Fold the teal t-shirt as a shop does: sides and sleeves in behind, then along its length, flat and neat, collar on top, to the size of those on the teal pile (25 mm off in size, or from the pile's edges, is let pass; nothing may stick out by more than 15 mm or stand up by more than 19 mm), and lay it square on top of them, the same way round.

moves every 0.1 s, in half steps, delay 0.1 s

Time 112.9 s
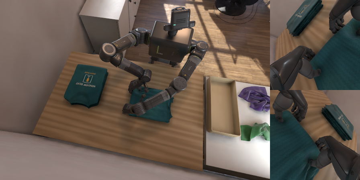C566 R499764363513599501402513485046t514517624i521585625m504572625r487569622l473577609e453682396 L489764322512599494590486459039t515482624i521426625m504430625r488431622l472430609e570710351

R511508503502500492500t501504500i500499500m500496500r500495500 L510504497498500496500t500495500i500504500m500504500r500505500l500505500
R512510505502500492500t500504500m500495500r500495500l500496500 L510504497497500495500t500495500i500504500m500504500r500505500l500505500
R512510505504500491500t500504500m500495500r500494500l500496500 L510504497497500495500t500495500i500504500m500504500r500505500l500505500
R512510505t500504500m500495500r500494500l500496500 L510504497497500495500t501495500i500504500m500505500r500505500l500505500
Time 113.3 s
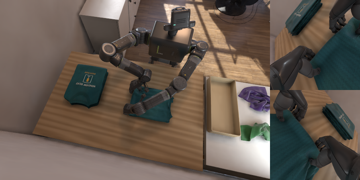C566 R500763363515599501402515485041t515521624i521587625m504567625r487563622l473572609e453682396 L490764322515599493590483459031t514478624i521430625m504435625r488437622l472436609e570709351

R512512505504498491500t500505500i500497501m500495500r500494500l500495500 L510504497t501494500i500504500m500505500r500505500l501505500
R512512505503498489500t500505500i500497501m500495500r500494500l500495500 L510504497499500494500t500494500i500504500m500505500r500505500l501505500
R512512505t500505500m500494500r500494500l500495500 L510504497499498494500t500494500i500504500m500505500r500505500l500505500
R512514505503500489500t500505500i500497501m500494500r500494499l500494500 L507504496497500495500t500494500i500504500m500506500r500506500l500505500
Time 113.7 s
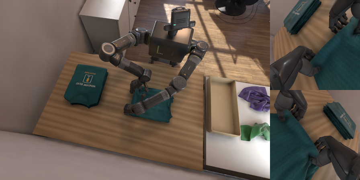C566 R501763363518598501403518485035t515526625i521592625m504561626r487555622l473565610e452682397 L492764321519598492589480460022t514473625i521434625m504440626r488443622l473443609e569709352

R512514505t500505500m500494500r500494499l500494500 L509504495498500496500t501493499i500504500m500506499r500506500l500505500
Rt500506500i500496501m500494500r500494500l500494500 Lt501492499i500505500m500506499r500506499l500505500
R509516504505498493500t500506499i500496501m500493499r500495500l500494500 Lt500497499i500505500m500507499r500506499l500505500
Rt500507499m500493499l500494500 Li500505500
